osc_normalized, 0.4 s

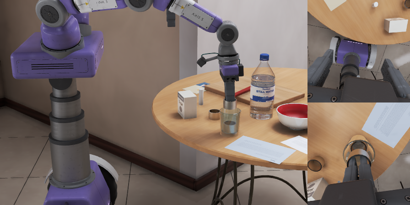R 611 -342 836, 7 -2 -100, 0 -100 2, 8. L 430 -3 1036, 0 0 -100, 0 -100 0, 94. Camera 357 -1879 1388, 0 94 -34, 100 -1 -2

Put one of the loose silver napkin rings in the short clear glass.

[0.009, -0.006, -0.135, 0.000, 0.000, 0.000, 0.74, 0.000, 0.000, 0.000, 0.000, 0.000, 0.000, -1.00]
